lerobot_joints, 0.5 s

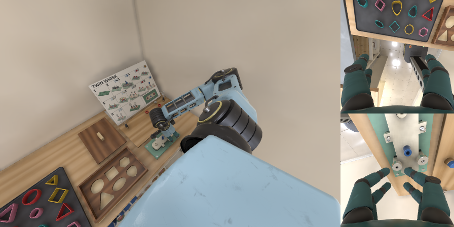R joints 30 78 -68 127 -128 87 -102, 281 -356 79, -12 -30 -95, 92 -40 1, 28, tips 19 -22 131, 19 22 131, -19 22 131, -19 -22 131. L joints -45 80 54 132 90 -101 125, 328 363 288, 0 0 -100, 0 -100 0, 112, tips 19 66 131, 19 -66 131, -19 -66 131, -19 66 131. Torso joints 873. Base. Head -56 51. Camera 95 -63 689, 35 -53 -77, -83 -56 0
{"right_j1.pos": 30.0, "right_j2.pos": 77.6, "right_j3.pos": -68.3, "right_j4.pos": 127.0, "right_j5.pos": -128.1, "right_j6.pos": 86.9, "right_j7.pos": -102.1, "right_grip.pos": 25, "right_thumb_x.pos": 19.0, "right_thumb_y.pos": -22.5, "right_thumb_z.pos": 130.8, "right_index_x.pos": 18.6, "right_index_y.pos": 22.1, "right_index_z.pos": 131.0, "right_middle_x.pos": -18.6, "right_middle_y.pos": 21.9, "right_middle_z.pos": 130.8, "right_ring_x.pos": -18.6, "right_ring_y.pos": -22.1, "right_ring_z.pos": 131.1, "left_j1.pos": -45.1, "left_j2.pos": 80.0, "left_j3.pos": 53.7, "left_j4.pos": 132.2, "left_j5.pos": 90.3, "left_j6.pos": -100.7, "left_j7.pos": 124.6, "left_grip.pos": 100, "left_thumb_x.pos": 18.6, "left_thumb_y.pos": 66.1, "left_thumb_z.pos": 131.0, "left_index_x.pos": 18.6, "left_index_y.pos": -66.1, "left_index_z.pos": 131.0, "left_middle_x.pos": -18.6, "left_middle_y.pos": -66.1, "left_middle_z.pos": 131.0, "left_ring_x.pos": -18.6, "left_ring_y.pos": 66.1, "left_ring_z.pos": 131.0, "t1.pos": 873.5, "forward.pos": 0.0, "left.pos": 0.0, "turn_left.pos": 0.0, "pan.pos": -56.2, "tilt.pos": 50.5}

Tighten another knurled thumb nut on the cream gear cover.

{"right_j1.pos": 29.6, "right_j2.pos": 79.8, "right_j3.pos": -69.4, "right_j4.pos": 129.0, "right_j5.pos": -131.4, "right_j6.pos": 83.1, "right_j7.pos": -112.6, "right_grip.pos": 11, "right_thumb_x.pos": 19.0, "right_thumb_y.pos": -14.6, "right_thumb_z.pos": 130.8, "right_index_x.pos": 18.6, "right_index_y.pos": 12.7, "right_index_z.pos": 131.0, "right_middle_x.pos": -18.6, "right_middle_y.pos": 14.4, "right_middle_z.pos": 130.8, "right_ring_x.pos": -18.6, "right_ring_y.pos": -12.6, "right_ring_z.pos": 131.1, "left_j1.pos": -45.1, "left_j2.pos": 80.0, "left_j3.pos": 53.7, "left_j4.pos": 132.2, "left_j5.pos": 90.3, "left_j6.pos": -100.7, "left_j7.pos": 124.6, "left_grip.pos": 100, "left_thumb_x.pos": 18.6, "left_thumb_y.pos": 66.1, "left_thumb_z.pos": 131.0, "left_index_x.pos": 18.6, "left_index_y.pos": -66.1, "left_index_z.pos": 131.0, "left_middle_x.pos": -18.6, "left_middle_y.pos": -66.1, "left_middle_z.pos": 131.0, "left_ring_x.pos": -18.6, "left_ring_y.pos": 66.1, "left_ring_z.pos": 131.0, "t1.pos": 873.5, "forward.pos": 0.0, "left.pos": -0.1, "turn_left.pos": 0.0, "pan.pos": -56.2, "tilt.pos": 50.5}
